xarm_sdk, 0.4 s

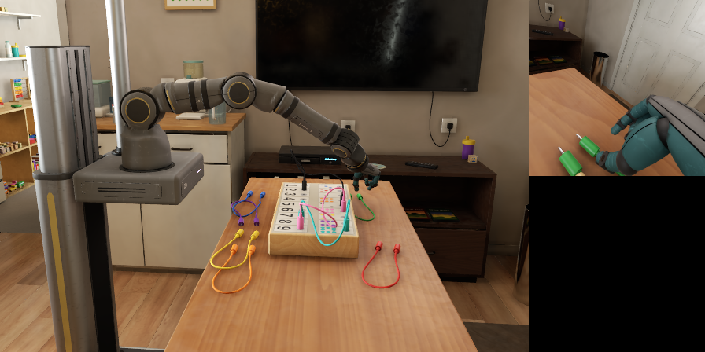R 664 173 44, -15 44 -89, 95 32 0, 16, tips 13 19 104, 13 59 105, 6 36 62. Base. Camera 520 -1268 465, -10 96 -26, 99 11 0
arm.set_servo_cartesian([664.4, 173.3, 43.6, -179.9, -27.5, 108.8])
arm.set_gripper_position(170)
arm.move_thumb(12.7, 19.2, 104.4)
arm.move_index(13.0, 59.5, 105.2)
arm.move_middle(5.6, 36.4, 62.1)
base.move(0.0, 0.0, 0.0)

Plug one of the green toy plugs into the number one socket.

arm.set_servo_cartesian([662.9, 176.6, 37.6, -180.0, -27.4, 108.8])
arm.set_gripper_position(171)
arm.move_thumb(12.6, 18.7, 104.4)
arm.move_index(12.8, 60.1, 105.2)
arm.move_middle(5.6, 36.6, 61.5)
base.move(0.0, 0.1, 0.0)
